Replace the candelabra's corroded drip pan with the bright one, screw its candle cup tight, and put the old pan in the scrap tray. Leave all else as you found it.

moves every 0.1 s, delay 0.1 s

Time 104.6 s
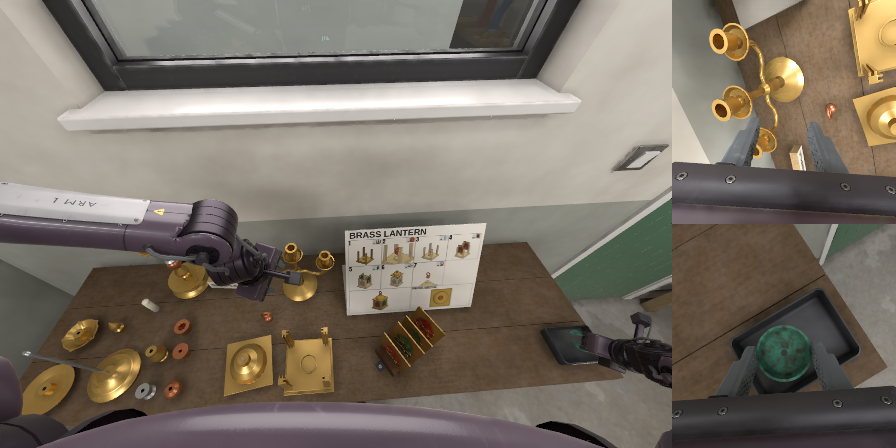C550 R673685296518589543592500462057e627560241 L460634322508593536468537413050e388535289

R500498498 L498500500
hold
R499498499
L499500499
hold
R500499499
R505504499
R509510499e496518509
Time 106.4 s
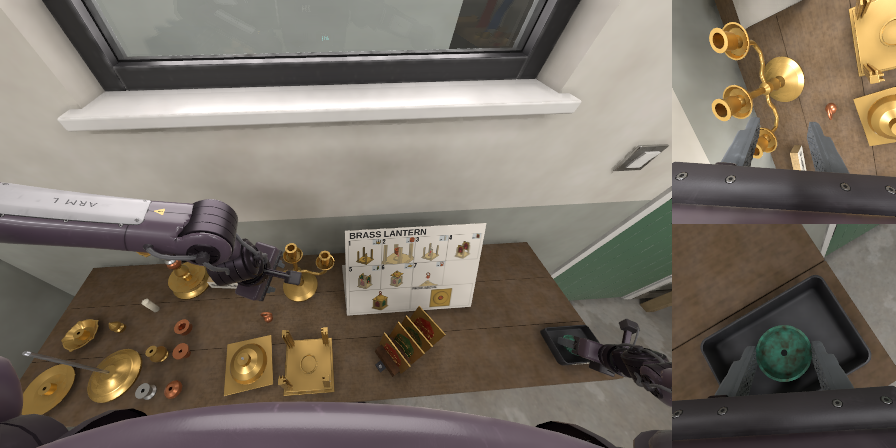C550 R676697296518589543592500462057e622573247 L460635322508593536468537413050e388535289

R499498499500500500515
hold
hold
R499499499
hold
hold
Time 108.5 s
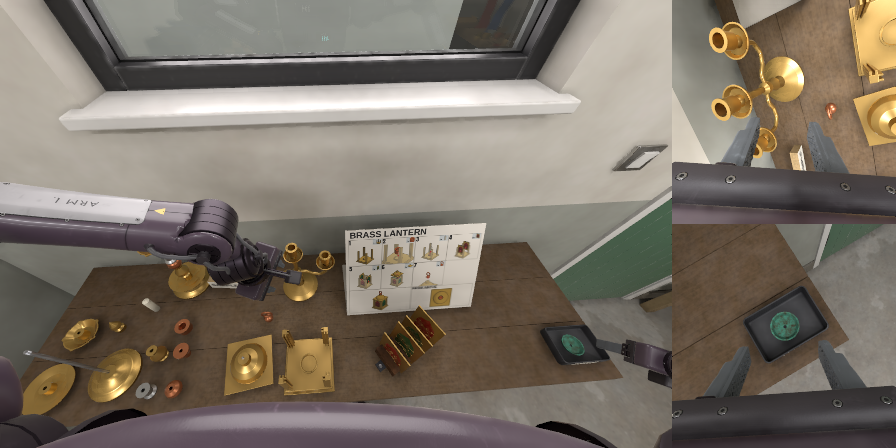C550 R672662285518589543592500462072e626542218 L460635322508593536468537413050e389535289

hold
hold
hold
hold
hold
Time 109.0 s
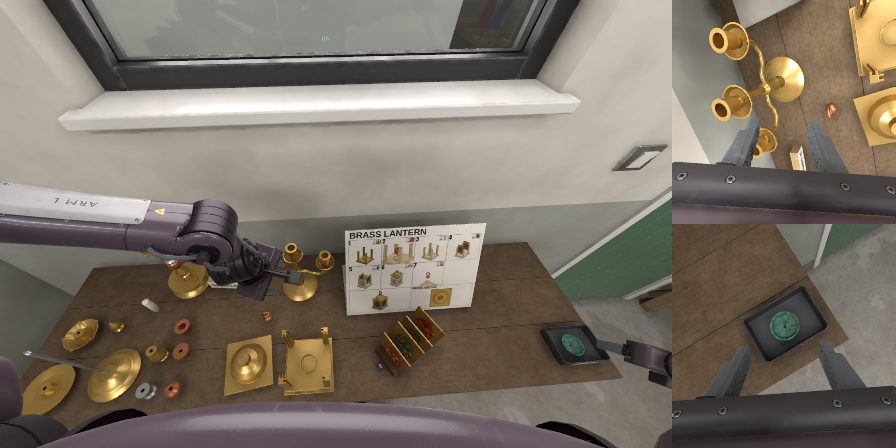C550 R672662285518589543592500462072e626542218 L460635322508593536468537413050e388535289

hold
hold
hold
hold
hold
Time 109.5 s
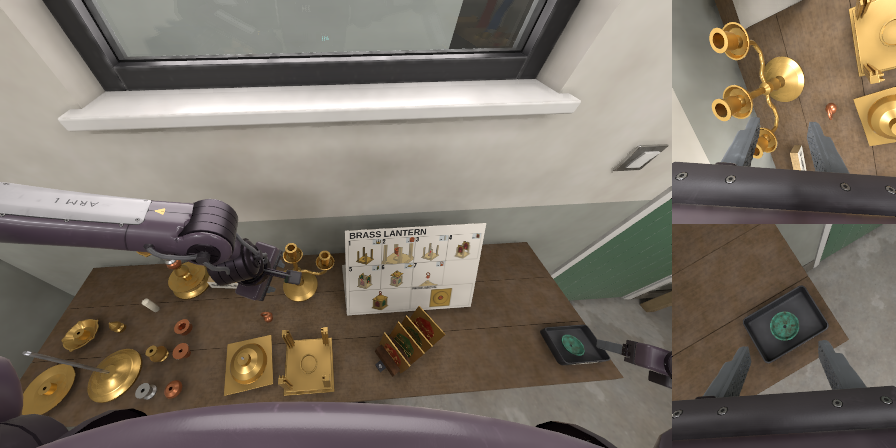C550 R672662285518589543592500462072e626542218 L460635322508593536468537413050e388535289

hold
hold
hold
hold
hold
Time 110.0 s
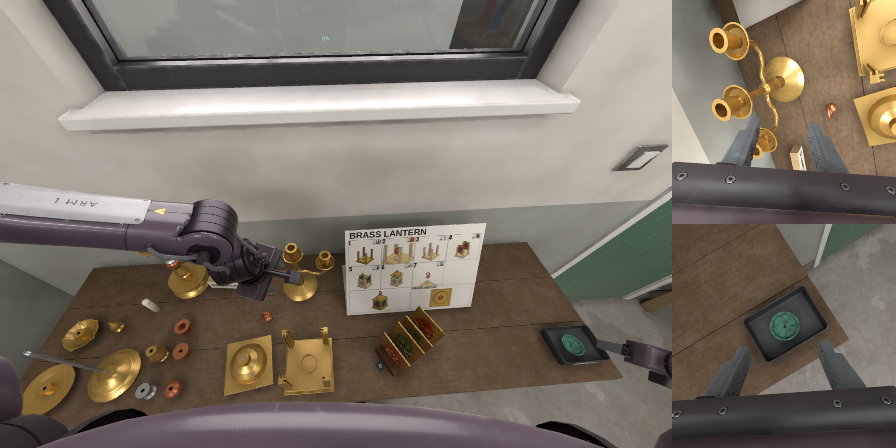C550 R672662285518589543592500462072e626542218 L460635322508593536468537413050e388535289

done
